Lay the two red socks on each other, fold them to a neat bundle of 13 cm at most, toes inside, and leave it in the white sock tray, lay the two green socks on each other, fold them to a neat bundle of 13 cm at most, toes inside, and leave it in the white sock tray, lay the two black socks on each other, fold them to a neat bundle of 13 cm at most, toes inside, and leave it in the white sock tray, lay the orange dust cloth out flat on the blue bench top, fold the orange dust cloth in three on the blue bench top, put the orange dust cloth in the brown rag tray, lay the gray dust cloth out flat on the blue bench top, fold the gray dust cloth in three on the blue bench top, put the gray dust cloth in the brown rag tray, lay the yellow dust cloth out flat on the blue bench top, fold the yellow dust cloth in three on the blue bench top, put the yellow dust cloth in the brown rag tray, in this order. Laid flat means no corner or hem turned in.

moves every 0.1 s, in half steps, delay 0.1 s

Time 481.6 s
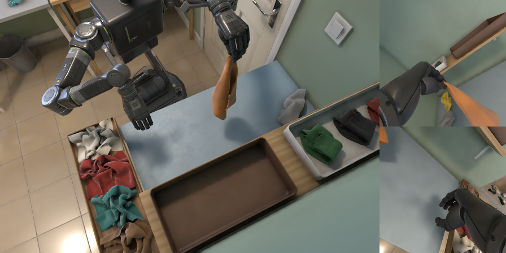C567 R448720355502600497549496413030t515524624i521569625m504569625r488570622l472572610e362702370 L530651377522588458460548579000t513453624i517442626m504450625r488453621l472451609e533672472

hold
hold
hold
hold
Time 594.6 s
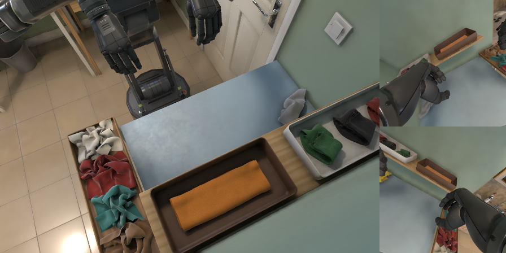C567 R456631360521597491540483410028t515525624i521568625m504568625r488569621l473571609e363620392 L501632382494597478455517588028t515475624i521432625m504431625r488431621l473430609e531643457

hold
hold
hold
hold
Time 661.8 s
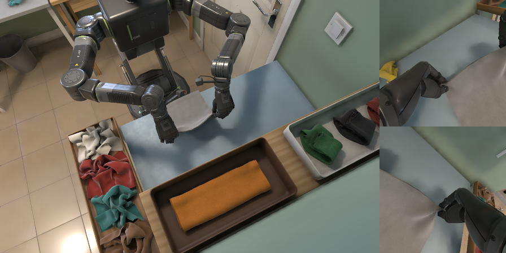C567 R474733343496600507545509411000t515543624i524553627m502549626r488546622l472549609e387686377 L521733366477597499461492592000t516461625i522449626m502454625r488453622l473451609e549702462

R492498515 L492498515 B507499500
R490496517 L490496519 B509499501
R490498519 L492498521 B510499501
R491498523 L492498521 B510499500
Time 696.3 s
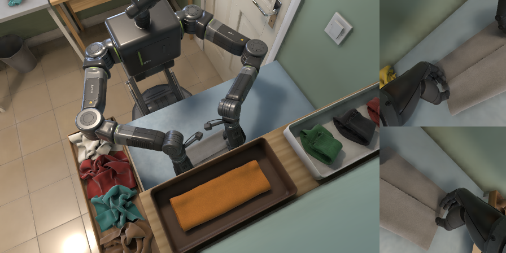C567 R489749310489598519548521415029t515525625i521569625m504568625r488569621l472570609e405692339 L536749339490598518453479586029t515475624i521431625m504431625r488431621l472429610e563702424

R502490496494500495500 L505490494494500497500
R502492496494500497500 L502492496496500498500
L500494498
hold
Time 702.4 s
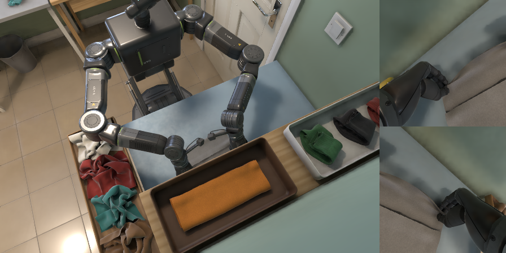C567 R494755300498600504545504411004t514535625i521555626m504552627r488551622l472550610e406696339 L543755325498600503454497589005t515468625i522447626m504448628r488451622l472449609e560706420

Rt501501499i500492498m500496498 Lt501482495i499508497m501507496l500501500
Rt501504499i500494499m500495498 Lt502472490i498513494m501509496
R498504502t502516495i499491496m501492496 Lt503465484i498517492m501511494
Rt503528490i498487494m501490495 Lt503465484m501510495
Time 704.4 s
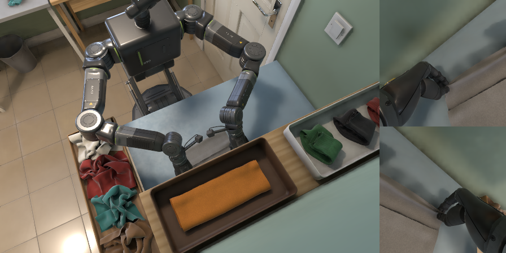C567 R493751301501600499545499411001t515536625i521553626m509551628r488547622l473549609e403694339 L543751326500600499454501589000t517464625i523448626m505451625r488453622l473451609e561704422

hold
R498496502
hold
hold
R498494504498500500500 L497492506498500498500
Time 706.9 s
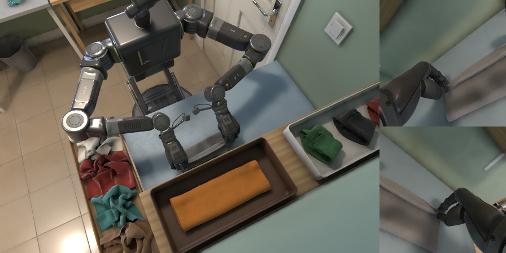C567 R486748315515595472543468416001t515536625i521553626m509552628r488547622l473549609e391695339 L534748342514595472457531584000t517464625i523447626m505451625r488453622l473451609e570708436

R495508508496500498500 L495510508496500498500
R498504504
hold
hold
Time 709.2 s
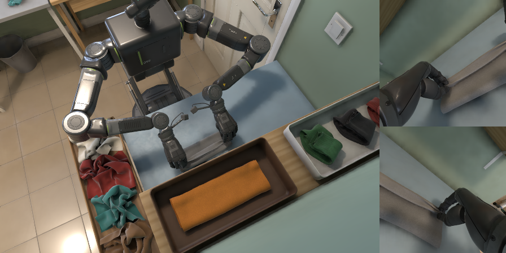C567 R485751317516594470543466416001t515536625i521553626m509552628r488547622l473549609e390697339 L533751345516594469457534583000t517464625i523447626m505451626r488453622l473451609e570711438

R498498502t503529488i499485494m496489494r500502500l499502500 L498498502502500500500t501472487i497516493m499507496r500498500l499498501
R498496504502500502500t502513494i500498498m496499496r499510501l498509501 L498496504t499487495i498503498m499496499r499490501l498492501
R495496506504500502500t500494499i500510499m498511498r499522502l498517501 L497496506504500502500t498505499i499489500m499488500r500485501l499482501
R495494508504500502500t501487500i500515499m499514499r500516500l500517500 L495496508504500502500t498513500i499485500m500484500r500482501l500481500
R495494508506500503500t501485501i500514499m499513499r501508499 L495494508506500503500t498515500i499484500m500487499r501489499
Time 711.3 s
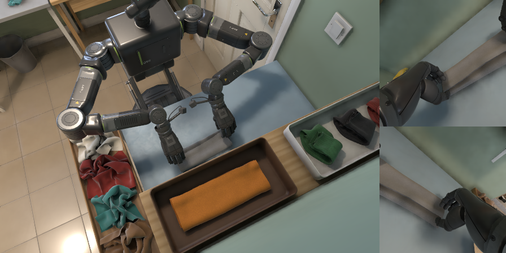C567 R480748327507599487545485412031t515524624i521569625m504569625r488570622l473572609e388692339 L528748354507599487455514588030t515476624i521431625m504430625r488430622l473428609e571705437

R492484515506500505500 L495484513506500503500
R492482515506500503500 L493482513506500503500
R492478515506500503500 L493480513506500503500
R492478515506500503500 L493478513504500502500
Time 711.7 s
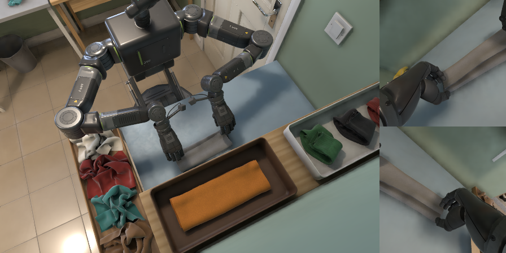C567 R479745329505599491545490411031t515524624i521569625m504569625r488570622l473572609e387690340 L527745356505599491454511588030t515476624i521431625m504430625r488430622l473428609e571704438

R493478513 L495478512504500502500
R495482512504500500500 L495482510
R495486508 L495486506502500500500
R498492504 L498492504
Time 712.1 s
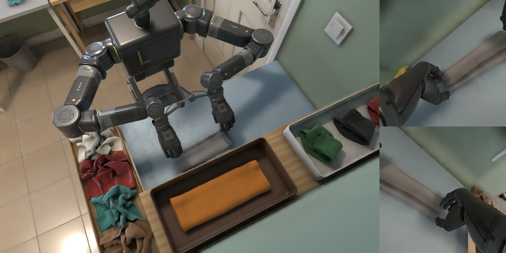C567 R477742332504600494546493411031t515524624i521569625m504569625r488570622l473572609e387688340 L526742358504600493454508589030t515476624i521431625m504430625r488430622l473428609e571702438

hold
R500498502500500502500 L500496502
hold
hold
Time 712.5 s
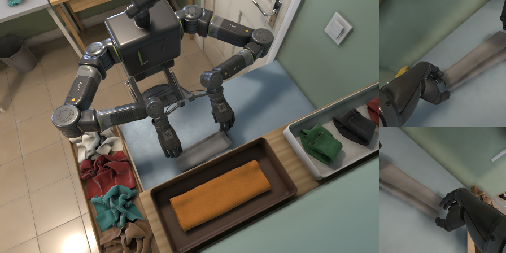C567 R477741332503600494546493411031t515524624i521569625m504569625r488570622l473572609e387688340 L526741358504600493454508589030t515476624i521431625m504430625r488430622l473428609e571701438

R504502500500500496500t500495500i500506500m500506500r500506500l500506500 L496502496498500504500t500506500i500494500m500494500r500494500l500494500
R510506499501500490500t500491500i500510500m500510500r500510500l500510500 L495508487493500505500t500509500i500491500m500491500r500490500l500490500
R517512496501502486500t500491500 L494514481491500509500l500492500e500510502
R521514494500500484500 L492516477489500511500l500496500
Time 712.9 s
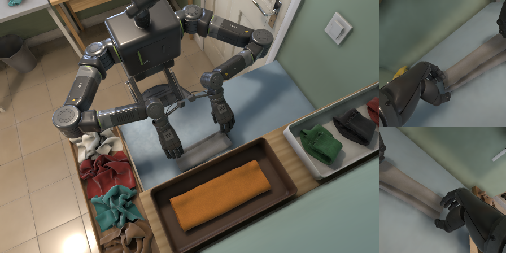C567 R480743331508600494545491411046t515517624i521578625m504578625r488578622l472581609e387689340 L525743356500599490454509588045t515483624i521423625m504423625r488422622l473420609e571703438

R521518496500500484500 L492516477487500511500
R518518498501500486500 L494516481487500509500
R514516498501502488500 L496516485489500507500
R510514497501500490500 L495516487493500505500
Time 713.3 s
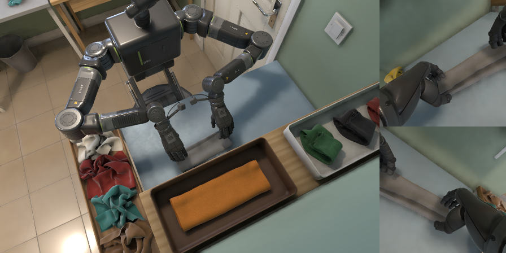C567 R484746330517598495543488411050t515514624i521579625m504579625r488579622l472582609e387694340 L524746351494598482454513588048t515485624i521422625m504421625r488421622l473419609e571706439

R506516501 L497516494
R502516500 L498516498
R500516502 L498516502
R500516502 L498516502
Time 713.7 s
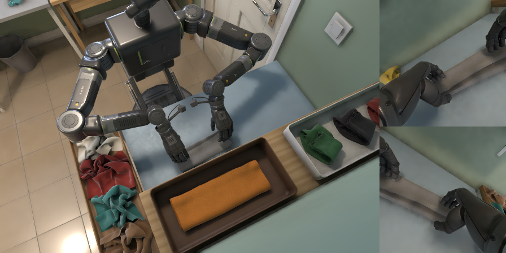C567 R485749330520598495544487411050t515514624i521579625m504579625r488579622l472582609e387696339 L523749350493598481453513587048t515485624i521422625m504421625r488421622l473419609e571708438

R500514502 L498514502
R498514502e504502500 L500514502
R498514502 L500514502
R498512502 L500512502
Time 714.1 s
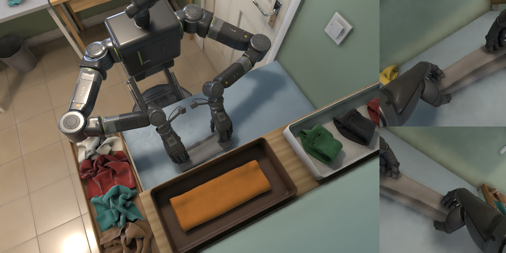C567 R485753330520598495543487411050t515514624i521579625m504579625r488579622l472582609e387697339 L523753350493598481453513587048t515485624i521422625m504421625r488421622l473419609e570710439

R500510502 L500510502
R500506502 L500506500
hold
Rm499500500
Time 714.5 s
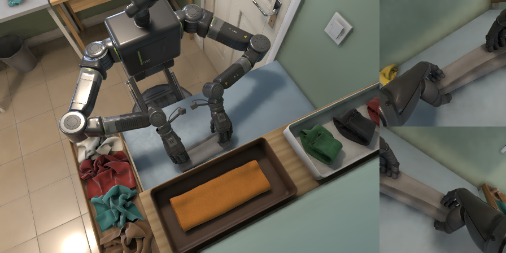C567 R485754330520598495543486411050t515514624i521579625m504579625r488580622l472582609e387698339 L523754350493598481454514587048t515485624i521422625m504422625r488421622l473419609e570711439

L500502502
Rr500501499 Lm500499501
Li500499500
Rm500500501 Lt500501500
Lr499500500
R500502500500502500500t500505500i500495500m500495500r500496501l500494500 L500502500t500495500i500505500m500505500r500505500l500505500
R500502498m500495500 L500502498500498500500
R500502498500500500500t500505500i500495500m500495500r500496501l500494500 L502502498498498500500i500505500m500505500r500505500l500505500
R500502498500500500500t500504500i500495500m500495500r500495500l500494500 L500502498t500496500i500505500m500505500r500505500l500505500
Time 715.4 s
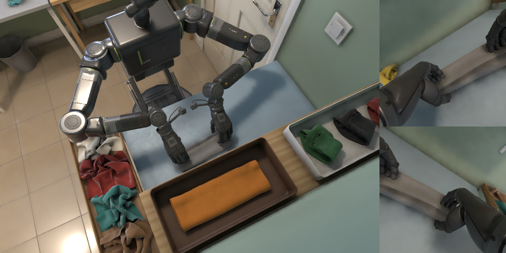C567 R485754330520598494543486411043t515518624i521576625m504576625r488577622l472577609e387698339 L524754349493598480453515587041t515481624i521425625m504425625r488424622l473423609e570712439

R500502498t500504500i500495500m500495500r500495500l500494500 L500500498t500496500i500505500m500505500r500505500l500505500
R500502498500500500500t500504500i500495500m500495500r500495500l500494500 L500500498500500500500i500505500m500505500r500505500l500505500
R500502498498500500500t500504500i500495500m500495500r500495500l500495500 L500502498t500496500i500506500m500505500r500505500l500505500
R500502498t500504500i500495500m500495500r500495500l500495500 L500502498498500500500t500496500i500506500m500505500r500505500l500505500
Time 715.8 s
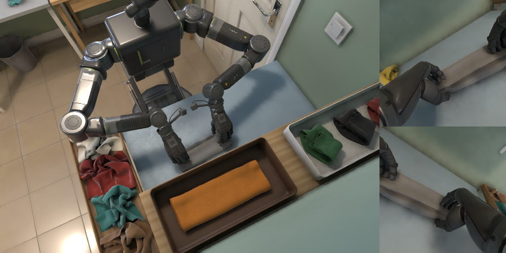C567 R486754329521598493543485411034t515522625i521571625m504572625r488572622l472570609e388698339 L524754348494598479453516587033t515477624i521430626m504429625r488429622l473429609e570712438

R500502498498500498500t500505500i500495500m500495500r500495500l500495500 L500502498t500496500i500506500m500505500r500505500l500505500
R500502498t500505500i500494500m500495500r500495500l500495500 L500502500498500500500t499495500i500506500m500505500r500505500l500505500
R500502498t500505500i500494500m500495500r500495500l500495500 L500502498498500500500t499495500i500507500m500505500r500505500l500505500
R500502498498502500500t499505500i500494500m500495500r500495500l500495500 L502502500498498500500t499495500i500507500m500505500r500506500l500505500
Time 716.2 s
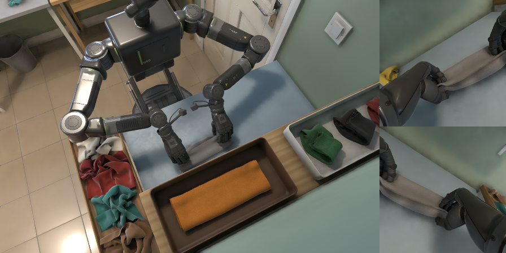C567 R486754328522597491543483411026t516526625i521566626m504567625r488568622l472564609e387699339 L525754348494597477453517587024t516474625i521435626m504434625r488433622l473434609e570712438

R500502498496502498500t499505500i500493500m500495500r500494500l500495500 L502502498498498498500t500495500i500507499m500505500r500506500l500505500
R500504500t499506499i500493499m500495500r500494500l500495500 L500504498496498498500t500494500i500508499m500505500r500506500l500505500
R500504500496500498500t500506499i500492499m500495500r500494500l500495500 L500504500496500498500t500493499i500508499m500505500r500506499l500505500
R500504498494502497500t500507499i500492499m500495500r500494499l501495500 L500504500496500498500t500492499m500505500r500506499l500505500
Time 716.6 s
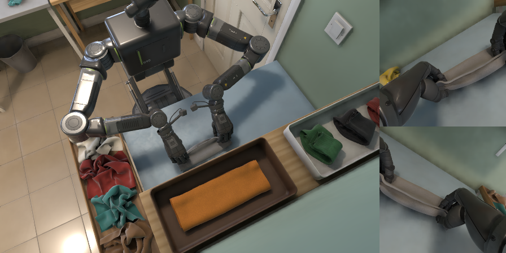C567 R486754327523597489542480411016t515530625i521560626m504562625r488562622l472558609e388699339 L525754347496597475453520586015t515471625i521442626m504439625r488439622l473441609e570712438

R500504498494502495500t500504500m500495500r500494499l501495500 L502504500494498499500t500496499i500508499m500506500r500506499l500505500
R500504498495502493500t499501500i500492499m500495500r500494499l500495500 L502504498492498499500i500503499m500506500r500505500l500505500
Ri500496499m500494500r500495500l500495500 L502504500492498499500m500506499r500505500l500505500
R500504500498500498500m500494500r500495500l500497500 Lt500495499m500507499r500506500l500504500
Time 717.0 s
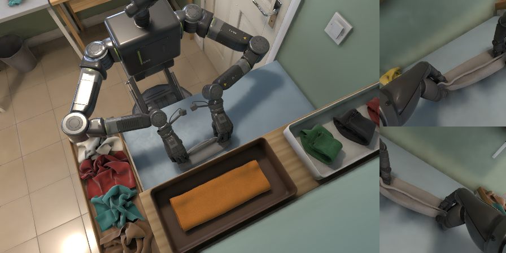C567 R487754326526595484540475412013t516528626i522555627m504557626r488556622l472551609e387701339 L525754346497595470452526584011t515472626i521446626m504444626r488445622l473448609e570714439

Rm500494499r500494500 Lt500493499i500504499m500502499r500507500
Rt500507499i499497499m500498499r500493499 Lt501482495i499510497m500504498
Rt501518495i499491497m500496497 Lt503471490i498516494m501507496r500505499
Rt502529490i498485494m500493496 Lt504464485i498519492m501510495r501507497
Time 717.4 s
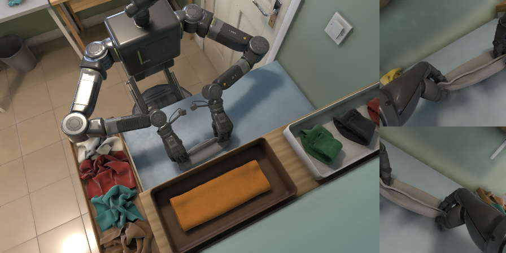C567 R487753326527595484540474412012t515527626i521555626m504554626r487551622l472549609e387701339 L526754346498595468452527584010t515471626i522446626m504446626r487449623l473451609e570714439

Rt503536485i498481492m501491495r501495498
Rm501491496
Li500519492
Lm501510496
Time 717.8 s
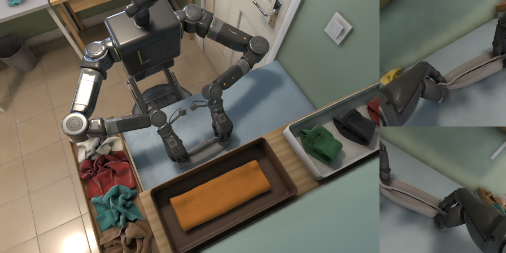C567 R487753326527595484540474412005t518533625i525553626m505554625r487548622l472549609e387701339 L525754346498595468452527584006t514468625i519448626m504447625r487451622l473451609e570714439

Ri493484493m500490496 Lt504466486
Rt501533486
Lm500510495
R496504502i493484493m501490495 L500504502502500502500t504465485i499519491
R498502502 L500500500e502492498
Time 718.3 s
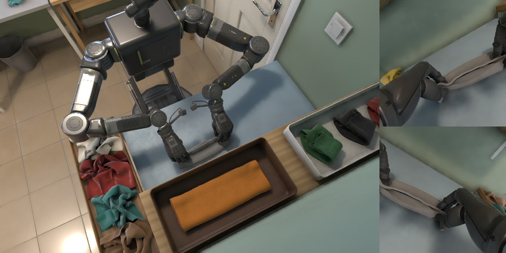C567 R487753326527595484540473412005t518533625i527551626m504553626r488548621l472549609e387701339 L526754346498595468452527584005t515468625i520448626m505447626r487451622l473451609e570714439

R498496500504500500500t501533486i495482492 L500496500504500502500
R498490498504500502500i501480491 L502490500
R498484496504500502500 L502484500504500502500r501504498
R498480498r500498499 L502480500
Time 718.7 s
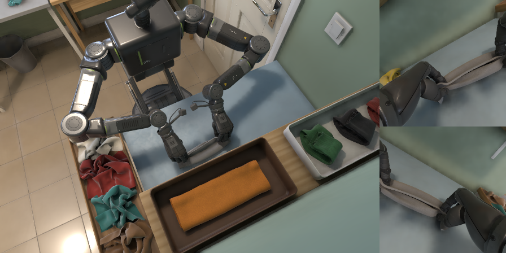C567 R487753326527595485540475412004t517534625i518554626m505553626r488547621l472549609e387700339 L526753345497595470452525584005t514468625i520448626m504447626r487452622l473451609e570712439

R498476500504500500500 L500476500502500502500
R498474502 L500474500504500500500
R500474500504500502500i496481492 L500472500504500500500
R498474500 L498472500504502500500
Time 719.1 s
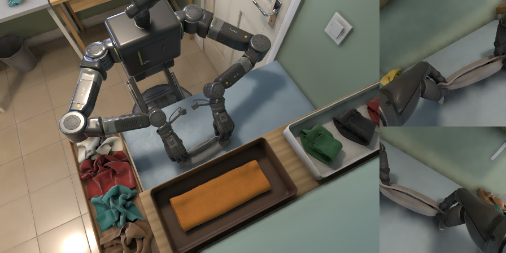C567 R487748325526596488540478411004t519534625i523553626m505553626r488546620l472549609e387697339 L526748345495596472452522585005t514468625i520448626m504448626r488453621l473451609e570709438

R498470500502498502500m499489495 L498470500
R496468502502498502500 L498468500504500500500
R496466500504500502500t500534485i495481491m500489495 L496468500504500500500
R496464498504500502500r501499500 L496466498504500500500
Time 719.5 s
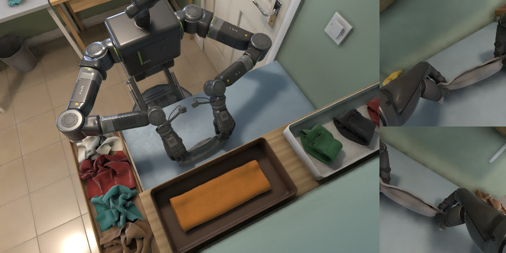C567 R487744325524596489542480411003t520534625i524552626m503552625r488545620l472549609e387694339 L526743345495596474452520586005t514468625i520448626m504448626r488454621l473451609e570707437

R494466499502500504500 L496466498e497476490
R494468499i497479491m501490495 L496466498502500500500
R496472502502500502500 L496472500504502500500
R496478500 L498480502
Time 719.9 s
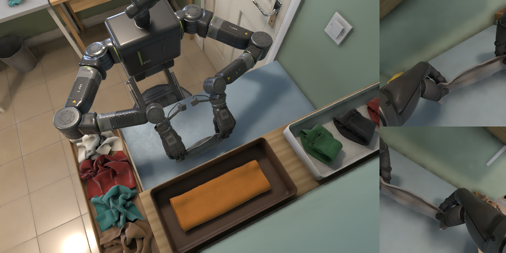C567 R486737325522597491542482411003t519534625i521553626m504552625r489545620l472549609e386690340 L525737344494597476452519586005t514468625i520448626m504448626r488454621l473451609e570703435

Rt500535485 L498488502
Rm502490495
hold
Rm501489495
